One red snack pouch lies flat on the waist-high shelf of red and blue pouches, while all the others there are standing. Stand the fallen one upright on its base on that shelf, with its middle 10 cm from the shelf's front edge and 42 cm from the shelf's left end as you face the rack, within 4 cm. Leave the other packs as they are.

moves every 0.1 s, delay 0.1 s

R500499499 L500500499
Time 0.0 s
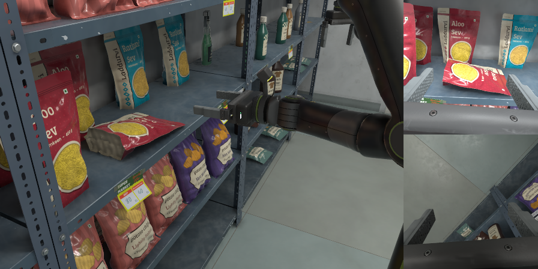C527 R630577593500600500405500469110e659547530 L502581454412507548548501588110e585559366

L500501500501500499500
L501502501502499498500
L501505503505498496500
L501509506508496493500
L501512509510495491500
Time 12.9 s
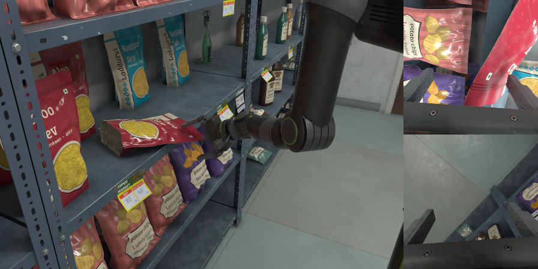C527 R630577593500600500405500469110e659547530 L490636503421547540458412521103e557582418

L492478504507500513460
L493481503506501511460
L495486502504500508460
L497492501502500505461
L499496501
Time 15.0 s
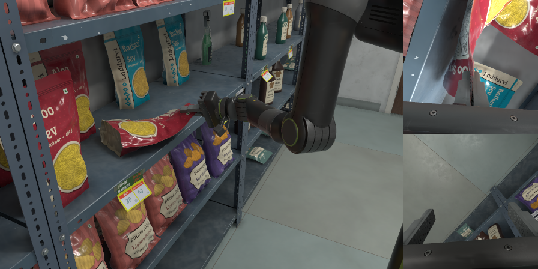C527 R630577593500600500405500469110e659547530 L483608505410522537466410472002e557582416

L493474497515492497500
L492474497516491497500
L491475496516491497500
L491476496515490498500
L490477496515490499500
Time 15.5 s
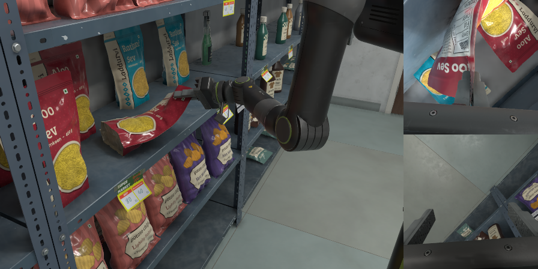C527 R630577593500600500405500469110e659547530 L478595503406519528468425443002e554582418

L489477495515490499500
L488478494514489499500
L488478495514489500500
L487478495514489500500
L487479495514488501500
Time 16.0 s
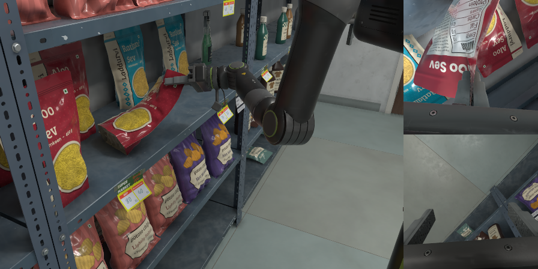C527 R630577593500600500405500469110e659547530 L471583501402515514480444419002e548581423

L486480494513488502500
L486481494513488502500
L486481494513488502500
L486482494513487503500
L486482494512487504500
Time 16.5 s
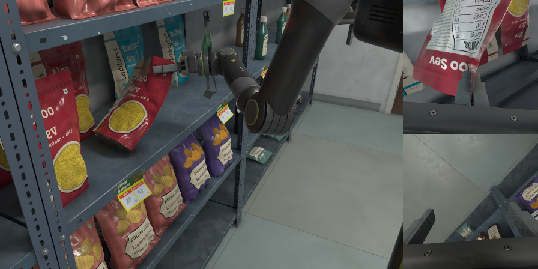C527 R630577593500600500405500469110e659547530 L463573498401511495502467406002e539579430

L486482494511486504500
L486483494510486504500
L486484494509486505500
L486484494508485505500
L487485495508484505500
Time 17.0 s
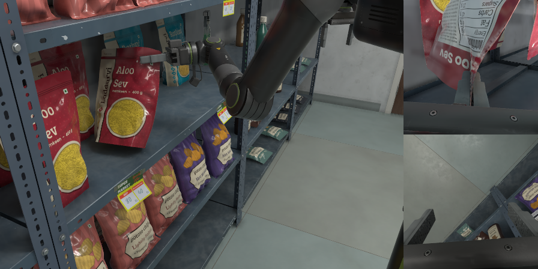C527 R629577593500600500405500469110e659547530 L454565495405506470529486405002e528574440

L488485495506484505500
L490486495504485505500
L492487496503486505500
L494489496502487504500
L496491497501490503500
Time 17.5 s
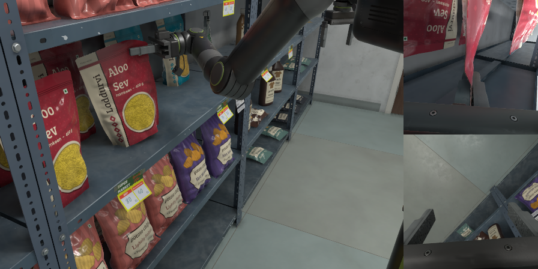C527 R629577593500600500405500469110e659547530 L447559493417502445555498417002e519565453

L498493498500492502500
L500495498500494501500
L501496498
L502497498499499500500
L502497498499499501500
